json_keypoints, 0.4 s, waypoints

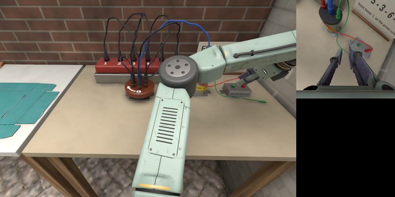R 757 -351 985, 52 20 -83, 60 -77 19, 20. Base. Camera 241 5 1307, 76 4 -64, 6 -100 0
{"arm": {"points": [694.6, -375.1, 1084.1, 745.3, -335.8, 980.8, 769.3, -366.4, 988.5]}, "base": [0.0, 0.0, 0.000]}

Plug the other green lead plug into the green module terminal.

{"arm": {"points": [726.8, -416.4, 1079.7, 725.7, -398.7, 959.4, 760.1, -418.0, 962.7]}, "base": [0.0, -0.1, 0.000]}
